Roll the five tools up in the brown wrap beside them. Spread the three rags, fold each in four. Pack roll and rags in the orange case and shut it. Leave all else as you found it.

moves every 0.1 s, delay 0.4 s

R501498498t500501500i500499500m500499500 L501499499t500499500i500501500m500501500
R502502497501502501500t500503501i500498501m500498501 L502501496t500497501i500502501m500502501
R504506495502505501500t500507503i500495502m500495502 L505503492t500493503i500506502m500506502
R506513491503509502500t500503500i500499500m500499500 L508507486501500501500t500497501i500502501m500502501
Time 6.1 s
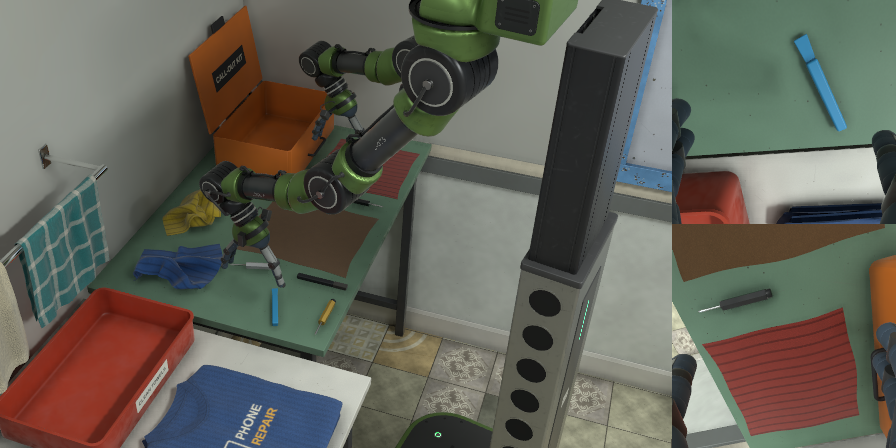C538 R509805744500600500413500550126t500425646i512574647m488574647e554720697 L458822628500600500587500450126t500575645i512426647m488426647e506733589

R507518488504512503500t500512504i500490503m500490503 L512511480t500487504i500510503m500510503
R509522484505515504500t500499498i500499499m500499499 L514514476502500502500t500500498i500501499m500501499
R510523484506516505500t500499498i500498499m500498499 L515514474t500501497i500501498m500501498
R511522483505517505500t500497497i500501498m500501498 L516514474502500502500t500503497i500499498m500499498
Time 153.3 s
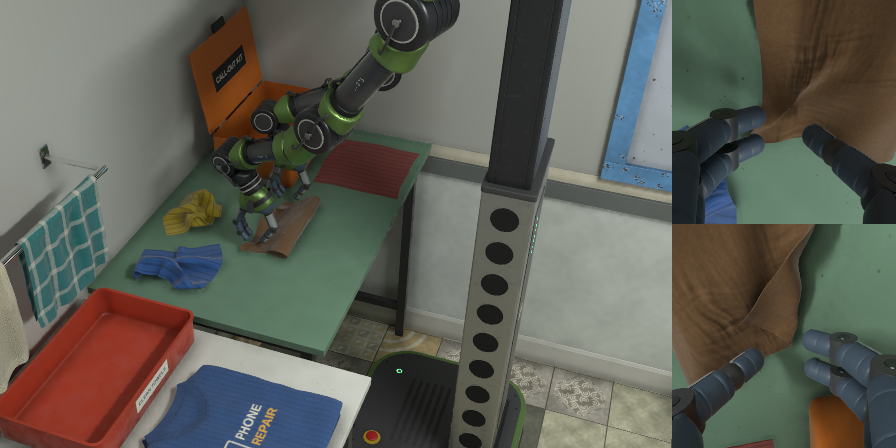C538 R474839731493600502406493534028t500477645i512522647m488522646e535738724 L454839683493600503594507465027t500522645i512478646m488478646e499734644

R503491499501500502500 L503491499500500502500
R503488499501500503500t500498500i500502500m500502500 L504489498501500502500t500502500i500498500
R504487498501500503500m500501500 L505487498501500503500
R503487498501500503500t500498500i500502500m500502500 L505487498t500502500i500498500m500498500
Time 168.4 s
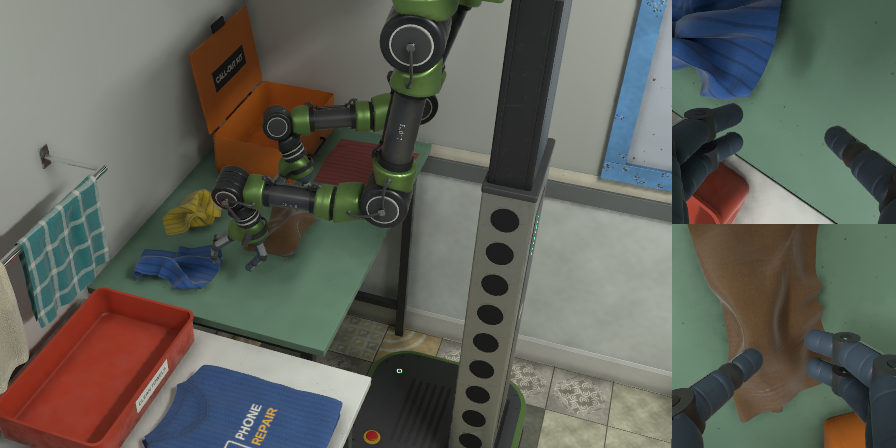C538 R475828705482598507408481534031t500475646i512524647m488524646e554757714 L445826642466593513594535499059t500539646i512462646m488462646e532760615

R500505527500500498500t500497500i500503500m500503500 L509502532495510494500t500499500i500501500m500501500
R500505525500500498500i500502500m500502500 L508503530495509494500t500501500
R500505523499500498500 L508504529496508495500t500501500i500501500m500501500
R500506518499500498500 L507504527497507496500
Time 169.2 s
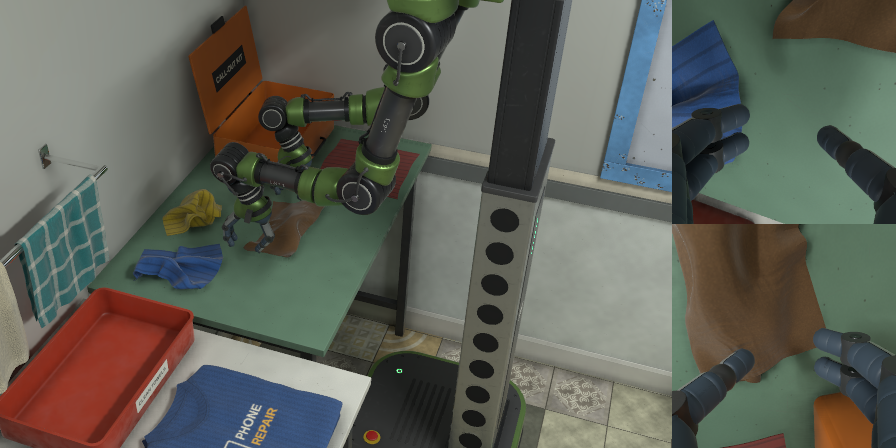C538 R475832724487599504407486534044t500469646i512530647m488530646e550755719 L451829664481598507595520474049t500533645i512467646m488467647e520757625

R500505501500500498500 L506506518499503498500t500501500i500501500m500501500
R500503500500500499500 L505507514499503497500i500499500
L504507511499502497500m500499501
L502508506499501497500t500501500m500499500
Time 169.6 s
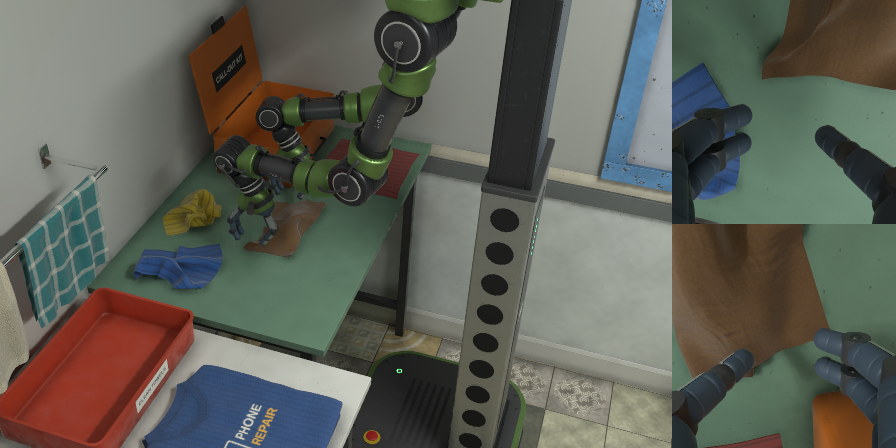C538 R475835727490599503407489534044t500469646i512530647m488530646e547754720 L453830671485599505594516469045t500531645i512469646m488469647e517756628

L501508503499500497500
L501507501499500497500
L501506500
hold
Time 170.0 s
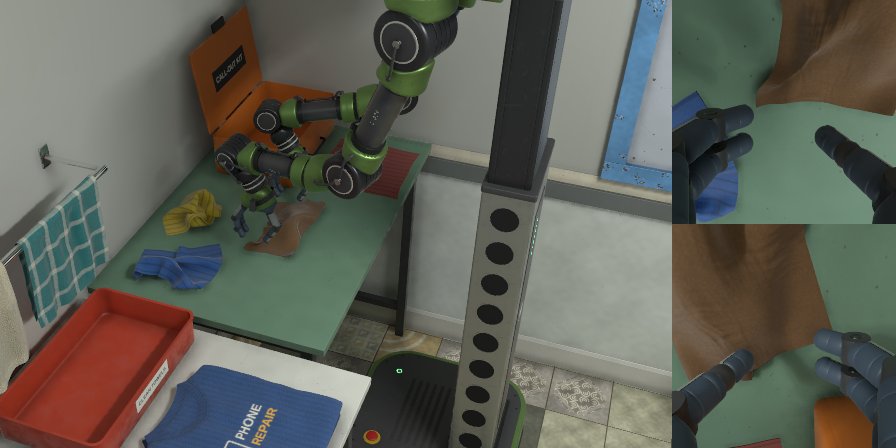C538 R474836727492600503407491534044t500469646i512530647m488530646e545753721 L455833677488599504593513466045t500532645i512470646m488470647e514754632

hold
hold
hold
R501500500 L501501500500500499500t500498500i500501500m500502500
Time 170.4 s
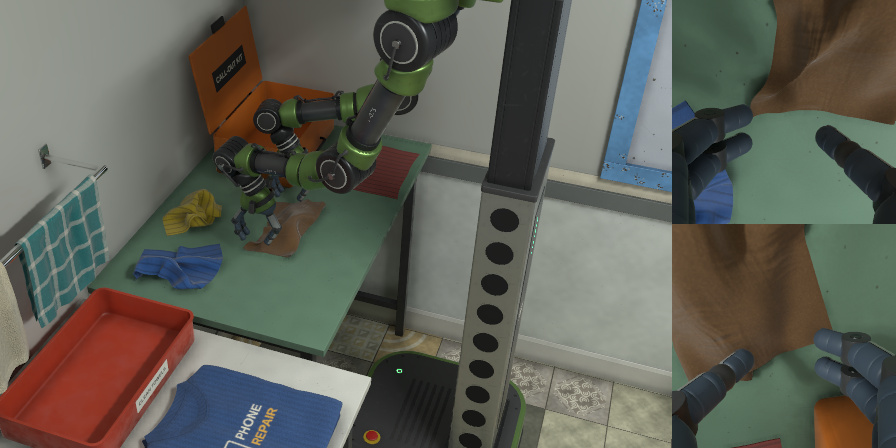C538 R474836727492600503407491534044t500469646i512530647m488530646e545753721 L455836678491600503593509466045t500532645i512469646m488469646e511752634

R500502500500500499500 L501502500t500495499i500504499m500504499
R500503500 L501504501500500499500t500498500i500501500m500502500
R499505500t500501500i500499500m500499500 L501505501500500499500t500495499i500504499m500504499
R499505500499500499500 L501505501t500502501i500499501m500499501
R499505500 L501505501499500499500t500502501i500499501
